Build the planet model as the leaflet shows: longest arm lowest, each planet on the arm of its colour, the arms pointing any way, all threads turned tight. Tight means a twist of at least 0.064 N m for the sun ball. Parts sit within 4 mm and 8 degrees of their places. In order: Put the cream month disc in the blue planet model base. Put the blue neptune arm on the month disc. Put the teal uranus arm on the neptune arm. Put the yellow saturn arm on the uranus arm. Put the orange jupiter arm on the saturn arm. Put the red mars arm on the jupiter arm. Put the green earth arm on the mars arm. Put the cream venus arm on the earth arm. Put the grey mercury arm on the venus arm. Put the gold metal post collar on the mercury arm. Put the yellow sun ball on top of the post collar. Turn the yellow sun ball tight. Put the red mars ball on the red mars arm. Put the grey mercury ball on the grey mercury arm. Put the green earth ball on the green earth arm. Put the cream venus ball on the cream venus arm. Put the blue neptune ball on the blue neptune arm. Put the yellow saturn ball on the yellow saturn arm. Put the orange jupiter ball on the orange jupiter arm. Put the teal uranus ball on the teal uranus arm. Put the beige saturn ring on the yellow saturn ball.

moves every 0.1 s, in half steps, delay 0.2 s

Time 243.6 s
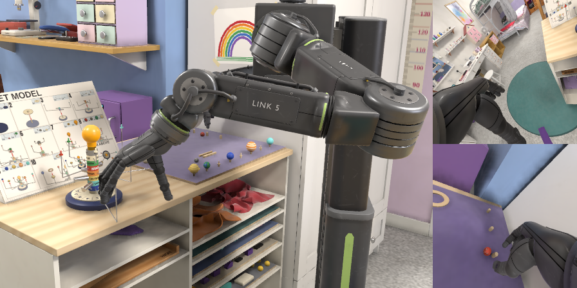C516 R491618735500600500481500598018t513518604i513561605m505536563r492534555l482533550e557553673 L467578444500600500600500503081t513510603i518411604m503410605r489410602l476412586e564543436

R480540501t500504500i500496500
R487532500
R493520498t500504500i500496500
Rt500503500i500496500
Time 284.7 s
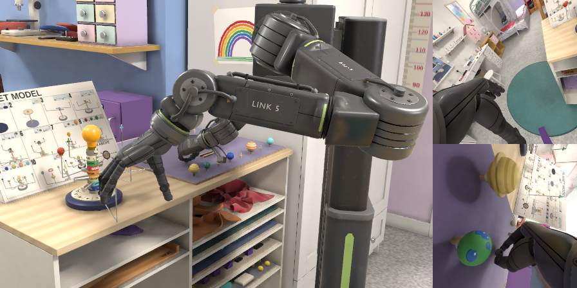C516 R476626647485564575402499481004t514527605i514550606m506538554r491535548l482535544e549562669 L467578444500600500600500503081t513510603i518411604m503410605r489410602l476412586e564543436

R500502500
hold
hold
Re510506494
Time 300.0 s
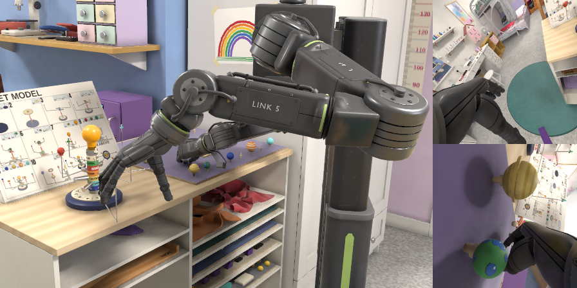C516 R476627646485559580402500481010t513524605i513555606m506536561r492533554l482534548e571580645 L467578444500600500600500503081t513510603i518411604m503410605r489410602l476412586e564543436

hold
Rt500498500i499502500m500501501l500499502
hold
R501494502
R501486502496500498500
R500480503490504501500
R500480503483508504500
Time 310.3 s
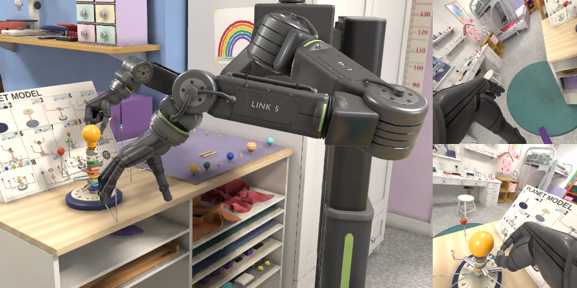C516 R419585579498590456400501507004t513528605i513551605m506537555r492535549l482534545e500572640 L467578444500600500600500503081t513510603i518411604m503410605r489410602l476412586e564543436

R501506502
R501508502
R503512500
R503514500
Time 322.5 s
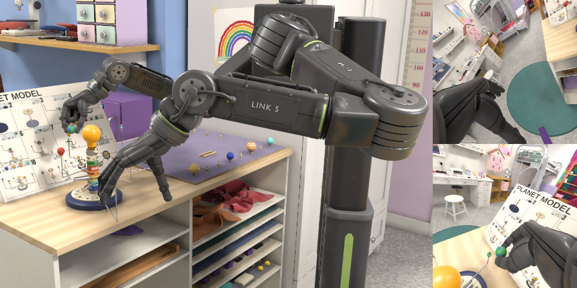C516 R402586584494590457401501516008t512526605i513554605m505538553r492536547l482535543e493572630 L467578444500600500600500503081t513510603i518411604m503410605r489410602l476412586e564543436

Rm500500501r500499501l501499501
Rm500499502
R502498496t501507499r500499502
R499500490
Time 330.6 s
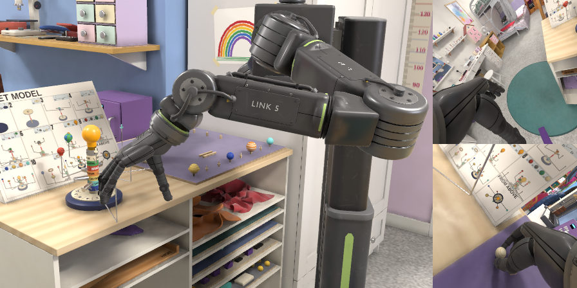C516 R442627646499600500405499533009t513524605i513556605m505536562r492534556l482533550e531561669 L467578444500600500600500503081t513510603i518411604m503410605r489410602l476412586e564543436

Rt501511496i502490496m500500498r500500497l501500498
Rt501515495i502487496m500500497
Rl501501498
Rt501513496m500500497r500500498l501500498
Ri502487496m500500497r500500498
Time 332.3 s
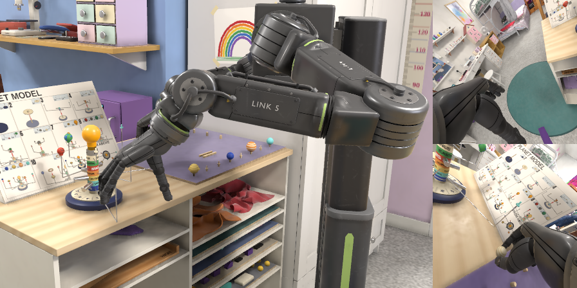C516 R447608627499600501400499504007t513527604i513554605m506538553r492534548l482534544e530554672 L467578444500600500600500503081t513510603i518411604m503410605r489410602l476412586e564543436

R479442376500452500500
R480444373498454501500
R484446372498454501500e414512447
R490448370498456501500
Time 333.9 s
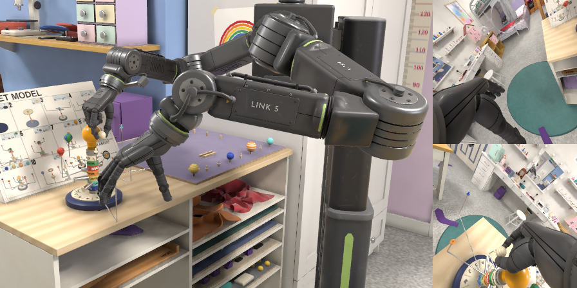C516 R426583558500600500441500419007t513527604i513554605m506538553r491535547l482535543e482553637 L467578444500600500600500503081t513510603i518411604m503410605r489410602l476412586e564543436

hold
hold
hold
hold
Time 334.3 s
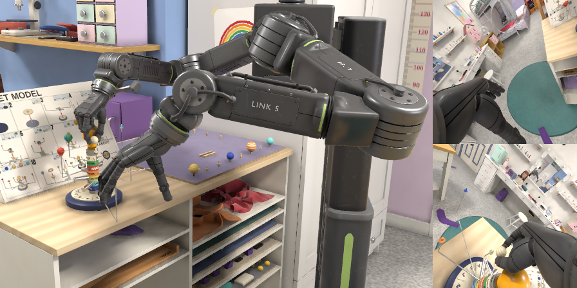C516 R422586557500600500444500417007t513527604i513554605m506538553r491535547l482535543e481553634 L467578444500600500600500503081t513510603i518411604m503410605r489410602l476412586e565543436

hold
R503498503
R504498505
hold
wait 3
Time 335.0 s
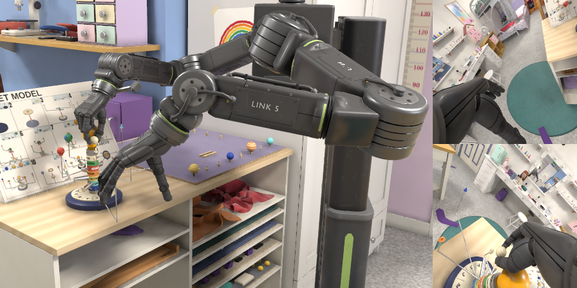C516 R422586558499600500444499417007t513527604i513554605m506538553r491535547l482535543e482553634 L467578444500600500600500503081t513510603i518411604m503410605r489410602l476412586e565543436

R506500498498500501500
R508500494495500504500t502512497r500501499
R511502491494500505500
R511502491494500505500
R509502492494500502500
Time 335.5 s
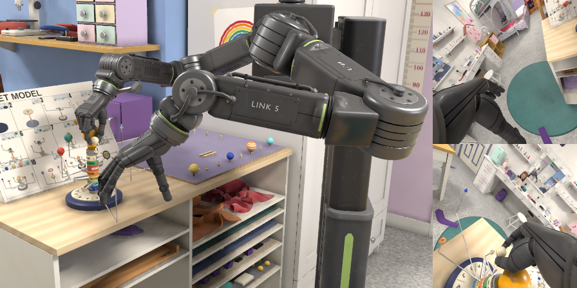C516 R423586557498600499444498417007t513527604i513554605m506538553r491536547l482535543e482554635 L467578444500600500600500503081t513510603i518411604m503410605r489410602l476412586e565543436

R506504498
R504504499
R503504500
R501508502
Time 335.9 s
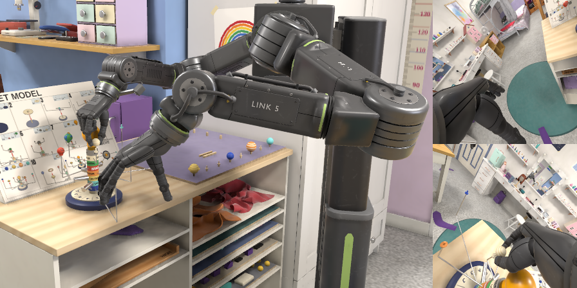C516 R424587556497600496444495417007t514527605i513554605m506538553r491536547l482535543e483555635 L467578444500600500600500503081t513510603i518411604m503410605r489410602l476412586e565543436

R503510503
R503514503
R503514503
hold
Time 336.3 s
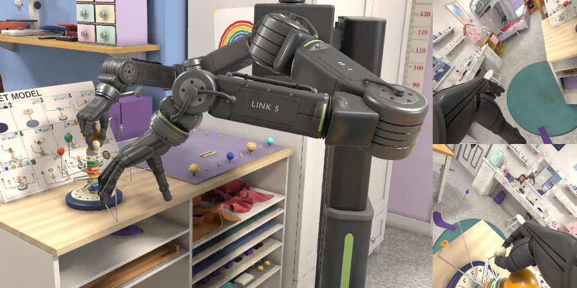C516 R424588556497600496444495417007t514527605i513554605m506538553r491536547l482535543e483556635 L467578444500600500600500503081t513510603i518411604m503410605r489410602l476412586e565543436

hold
hold
hold
hold
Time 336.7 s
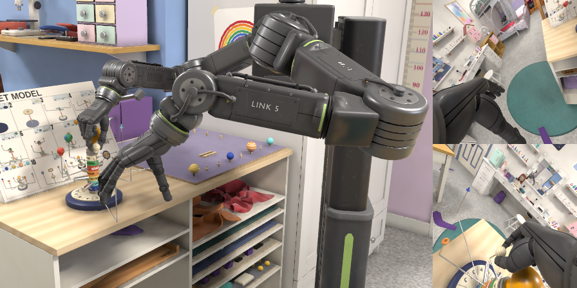C516 R424590556497600496444495417007t514527605i513554605m506538553r491536547l482535543e484557635 L467578444500600500600500503081t513510603i518411604m503410605r489410602l476412586e565543436

R503498500e507518489
Re515540477
Re522556464
Re525562455
R503500503501500502500e522550461
hold
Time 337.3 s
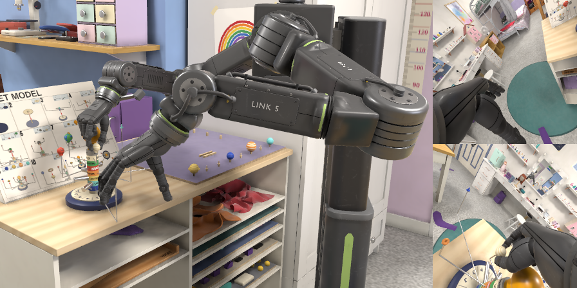C516 R424590555497600495444495417007t514527605i513554605m506538553r491536547l482535543e485562632 L467578444500600500600500504081t513510603i518411604m503410605r489410602l476412586e565543436

hold
hold
hold
hold
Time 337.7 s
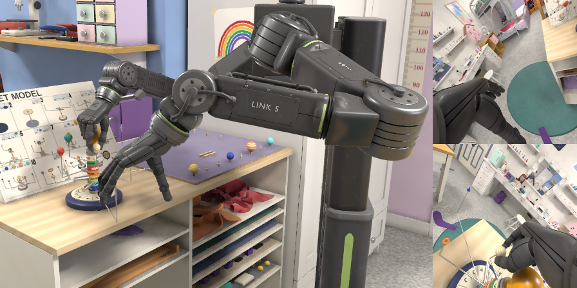C516 R424590556497600496444495417007t514527605i513554605m506538553r491536547l482535543e488568627 L467578444500600500600500503081t513510603i518411604m503410605r489410602l476412586e564543436

Rt500507498i501492498
Rt500501500i500499500
Rt500499500i500501500
Rt500499500i500501500
Rt500498500i500502500
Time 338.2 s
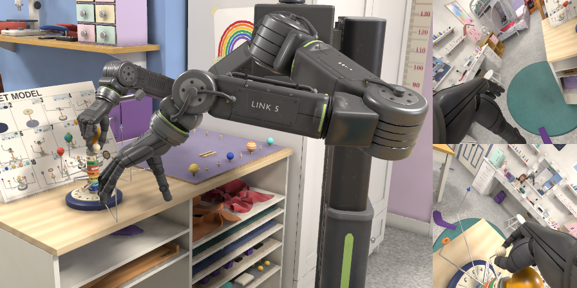C516 R424590556497600496444495417008t514526605i513555606m506538553r491536547l482535543e488568627 L467578444500600500600500503081t513510603i518411604m503410605r489410602l476412586e564543436

Rt500498500i500502500
hold
Rt500498500m500499503r500500501l500499502
R501494502t500496500i500502500m500500505r500498505l500498505
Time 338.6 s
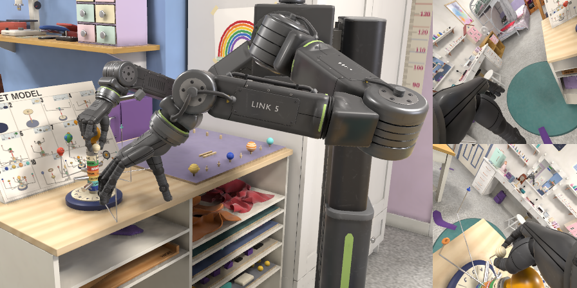C516 R424590556497600496444495417012t513523605i513557606m506538553r491536547l482535543e488568627 L467578444500600500600500503081t513510603i518411604m503410605r489410602l476412586e564543436

R501484502t500495500i500503500m500500505r500499504l500499504
R508470506496502498500m500500505l500500502e491478518
R517456517492506494500i500502500m500500504r500498503l501500501e491466542
R532448535485512489500m500499504r500498503l501500501e500456571
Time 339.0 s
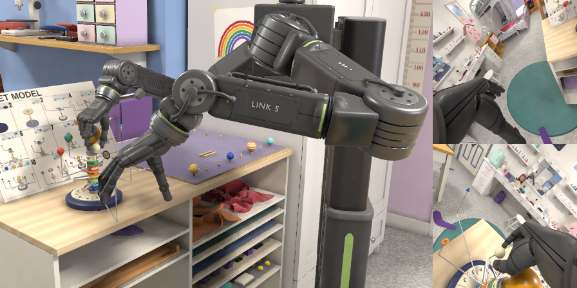C516 R424589556497600496444495417017t513519605i513560606m506537558r491535551l482533547e488568627 L467578444500600500600500503081t513510603i518411604m503410605r489410602l476412586e564543436

R553450560480516483500t500499500e521460597
R570454583477520482500l500500501e547472609
R578462602477522482500r500501501l500500501
R580466613480522485500l500500501
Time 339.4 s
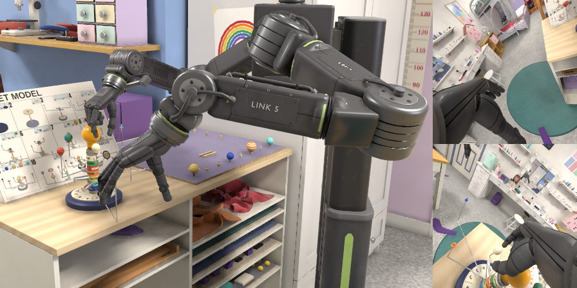C516 R429581561502599488438492422018t513518605i513561606m506536562r492533554l482533548e488562637 L467578444500600500600500503081t513510603i518411604m503410605r489410602l476412586e565543436

R579472622484522487500r500501501l500500501
R577474623485522489500l500500501
R577478626487522490500r500500501
R576480627488522492500
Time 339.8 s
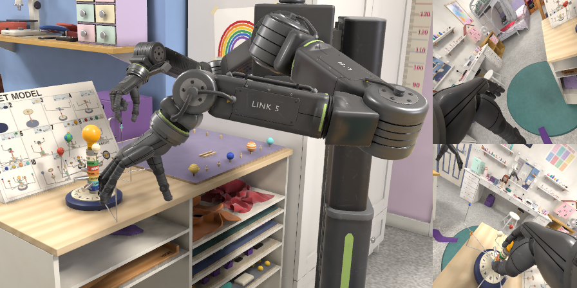C516 R442576579506597477428488432019t513517605i513561606m506536562r492534555l482533549e501560655 L467578444500600500600500504081t513510603i518411604m503410605r489410602l476412586e565543436

R578482627491522492500e639436587
R580486626492524494500
R585490622492526494500
R591496614493530495500t500497500i500503500
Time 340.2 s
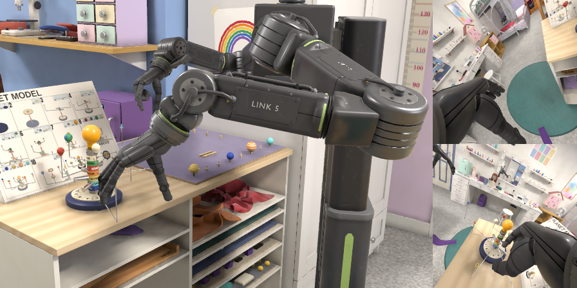C516 R454572599506595469419487443019t513517605i513561606m506536562r492533555l482533550e522553671 L467578444500600500600500503081t513510603i518411604m503410605r489410602l476412586e564543436

R599504605493532495500e624230529
R605512594495536494500e597230491
R609524589495540494500e589288467
R611536585496544495500e600378458
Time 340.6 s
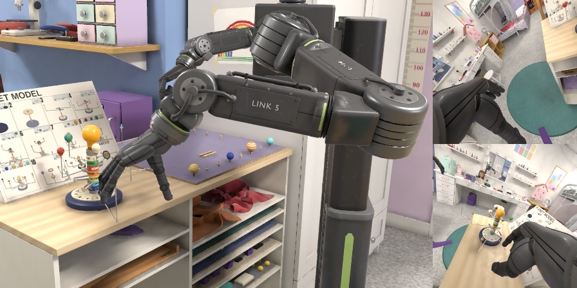C516 R469572617503593464411486457022t513515605i513564606m506536562r492533555l482533550e547524682 L467578444500600500600500503081t513510603i518411604m503410605r489410602l476412586e564543436

R609550580498542494500e613454463
R610566575496536493500e619512468
R603580570495526491500
R592590566494516490500
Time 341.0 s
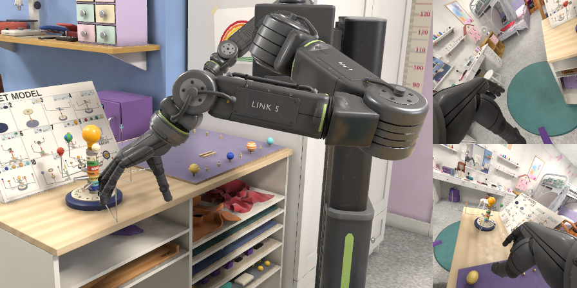C516 R486578630497592462403488479023t513515605i513564606m506536562r492533555l482533550e563498676 L467578444500600500600500504081t513510603i518411604m503410605r489410602l476412586e564543436

R579600566495506488500
R568606568494496487500
R558608572495492488500
R548604569495488488500
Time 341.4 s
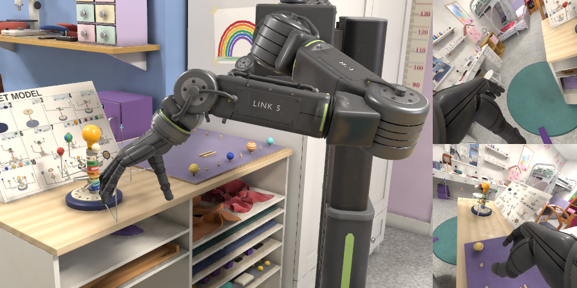C516 R501593642497591459401492489023t513515605i513564606m506536562r492533555l482533550e580507672 L468578444500600500600500503081t513510603i518411604m503410605r489410602l476412586e564543436

R540594563497488490500
R531578552498490491500
R521558540500494494500
R513536525
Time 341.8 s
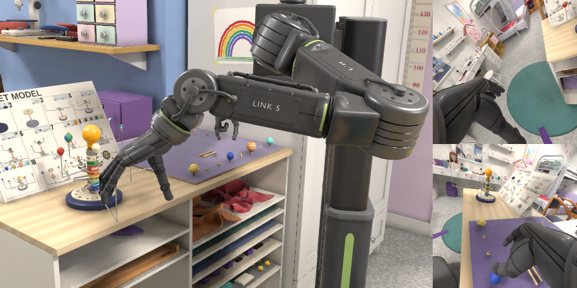C516 R509609652505590456401498484023t513515605i513564606m506536562r492533556l482533550e582519672 L468578444500600500600500503081t513510603i518411604m503410605r489410602l476412586e564543436

R506518513502498499500
R502508506
hold
hold
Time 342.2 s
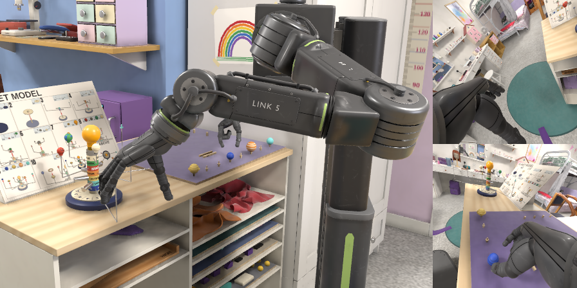C516 R511615657508590456402499481023t513515605i513564606m506536562r492533555l482533550e580524673 L467578444500600500600500503081t513510603i518411604m503410605r489410602l476412586e564543436

hold
hold
hold
R499500498
R497500497
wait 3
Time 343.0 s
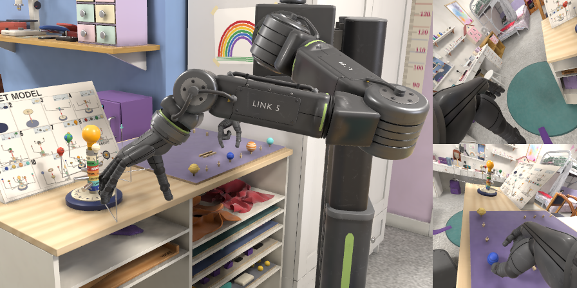C516 R511616657508590457402499481023t513515605i513564606m506536562r492533555l482533550e579524673 L468578444500600500600500503081t513510603i518411604m503410605r489410602l476412586e564543436

R502510493
R504522489
R504532486
R503536487t500504500i500496500
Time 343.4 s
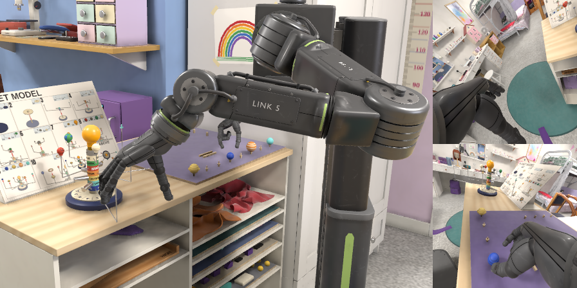C516 R511617656508590457402499481023t513515605i513564606m506536562r492533555l482533550e579524673 L468578444500600500600500503081t513510603i518411604m503410605r489410602l476412586e564543436

R502534490t500507500i500494500e473506512
R502528493e468500514
R502518496t500506500i500494500e473496512
Rt500505500i500494500
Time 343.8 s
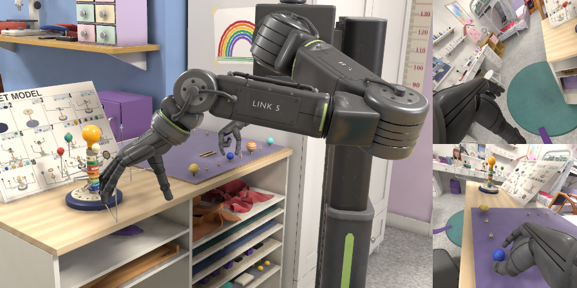C516 R512622654508590456402499481017t513519605i513560606m506536562r492533555l482533550e577527674 L468578444500600500600500503081t513510603i518411604m503410605r489410602l476412586e564543436

Rt499505500i500494500
Rt499502499i500497499
Rt500508497i501492497m500500499r500500499
Rt501512496i502487496m500500497r500500497l501500498
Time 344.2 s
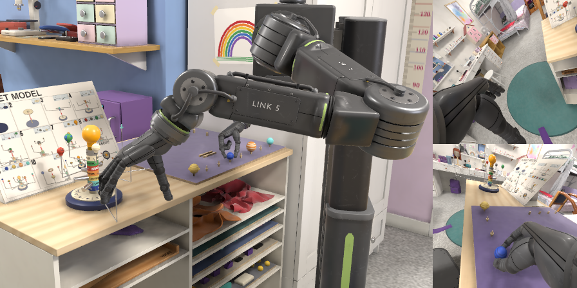C516 R512624654508590456402499481011t513523605i513556606m506536562r492533555l482533550e574526676 L467578444500600500600500503081t513510603i518411604m503410605r489410602l476412586e564543436

Rt501514496i502487496
Ri502487496m500500497
Rm500500497r500500498l501500498
Rr500500498
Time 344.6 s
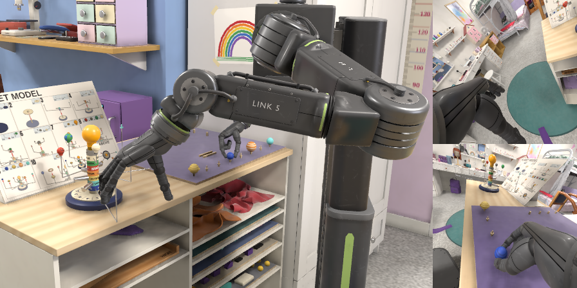C516 R512624654508590457402499481010t513523604i513555605m506536559r492533553l482533548e574526676 L467578444500600500600500503081t513510603i518411604m503410605r489410602l476412586e564543436

R500494500m500500497r500500498l500500498
R499484498500498500500
R486472496500492497500m500500497r500500498l500500498
R466462487499482496500
R435456476499472496500
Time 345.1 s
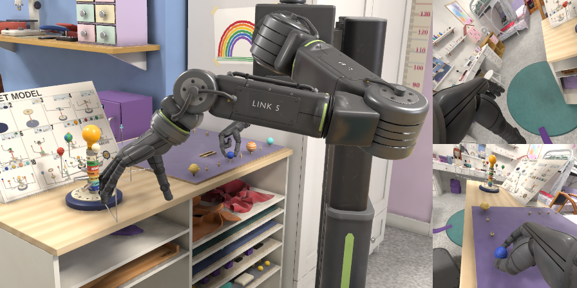C516 R512622654508590457402499481010t513523604i513555605m506536556r492533551l482533546e574526676 L467578444500600500600500503081t513510603i518411604m503410605r489410602l476412586e564543436

R407454464498466494500t502514496m500501499r500501498l500501499
R385452456498464494500
R375452448499464493500
R371454444500466494500
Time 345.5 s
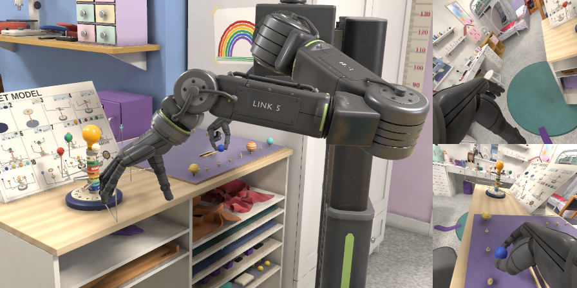C516 R501615650517589458406502466010t513523604i513555605m506537554r492534549l482534544e566523679 L468578444500600500600500503081t513510603i518411604m503410605r489410602l476412586e564543436

R370454442500470494500
R373452439500472497500
R376450437500474497500
R382448432500476500500t501513496m500501499r500501499l500501499e378500485
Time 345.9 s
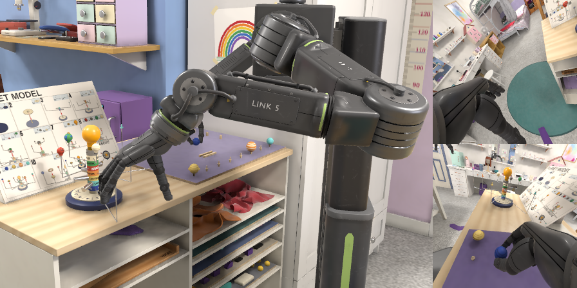C516 R481608642528588462414505449010t513523604i513555605m506537553r492534548l482534544e548525682 L467578444500600500600500503081t513510603i518411604m503410605r489410602l476412586e564543436

R390442425501480502500
R408436413501488504500
R435430401501498507500
R467428389501508510500r499501500
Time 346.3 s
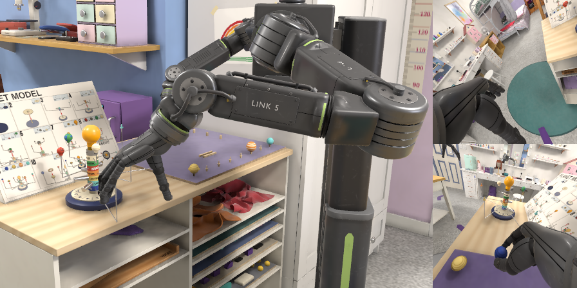C516 R461599631534588466422506438011t513524604i513555605m506538553r492535547l482535543e528526680 L467578444500600500600500503081t513510603i518411604m503410605r489410602l476412586e564543436

R496428380500518513500e485466497
R512436375498522513500e481458493 Le499496498
R511446368496522511500
R499458362495516507500
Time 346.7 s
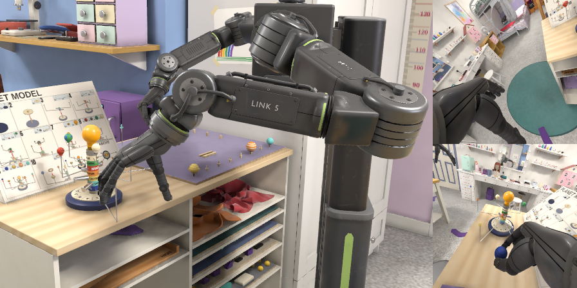C516 R455589613528590466419503442011t513524604i513555605m506538552r491536547l482535543e520522678 L467578444500600500600500503081t513510603i518411604m503410605r489410602l476412586e564542436

R482468361
R469478361
R459484362497502500500
R457490361e384492409
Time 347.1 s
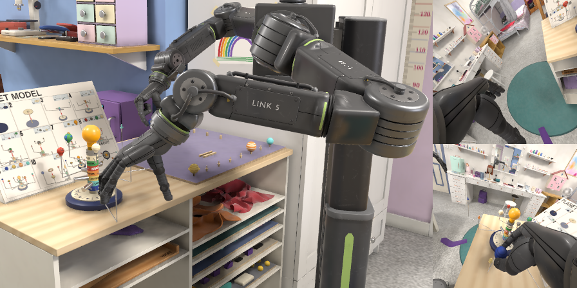C516 R454582591521591463414499448011t513523604i513555605m506538552r491536547l482535543e510515674 L467578444500600500600500504081t513510603i518411604m503410605r489410602l476412586e564542436

R457494361497500497500
R459498362
R464502361499504498500
R471506360497506500500
